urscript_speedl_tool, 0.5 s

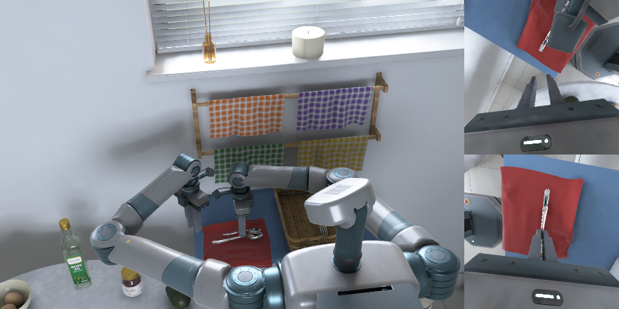R -27 1320 1358, 0 100 0, -10 0 100, 5. L -189 1233 1300, 0 100 0, 71 0 -70, 26. Base. Camera 1364, -3 58 81, 100 5 0

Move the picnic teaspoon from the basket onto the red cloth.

speedl(in_tool([-0.001, -0.002, 0.016, -0.01, -0.01, 0.00]), a=5) # right
rq_move(255) # right
speedl(in_tool([0.000, 0.000, 0.000, 0.00, 0.00, 0.00]), a=5) # left
rq_move(203) # left
set_base([0.000, 0.000, 0.000])
